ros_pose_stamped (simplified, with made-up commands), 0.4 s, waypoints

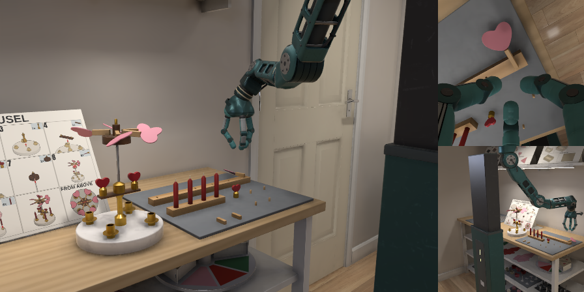R 557 -136 935, -5 0 -100, -85 -53 4, 25, tips 0 -21 152, 18 10 152, -18 11 152. Base. Camera -368 689 1162, 77 -61 -18, -62 -78 0
pose: {position: {x: 0.5568, y: -0.1357, z: 0.9347}, orientation: {x: 0.875, y: -0.484, z: -0.023, w: 0.010}}
gripper: {position: 0.0251}
thumb: {thumb_x: 0.0000, thumb_y: -0.0208, thumb_z: 0.1525}
index: {index_x: 0.0179, index_y: 0.0104, index_z: 0.1522}
middle: {middle_x: -0.0183, middle_y: 0.0105, middle_z: 0.1524}
base: {forward: 0.0000, left: 0.0000, turn_left: 0.000}

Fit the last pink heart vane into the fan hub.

pose: {position: {x: 0.5570, y: -0.1356, z: 0.8697}, orientation: {x: 0.875, y: -0.484, z: -0.023, w: 0.010}}
thumb: {thumb_x: 0.0000, thumb_y: -0.0210, thumb_z: 0.1528}
index: {index_x: 0.0176, index_y: 0.0102, index_z: 0.1522}
middle: {middle_x: -0.0187, middle_y: 0.0110, middle_z: 0.1531}
base: {forward: -0.0001, left: 0.0000, turn_left: 0.000}
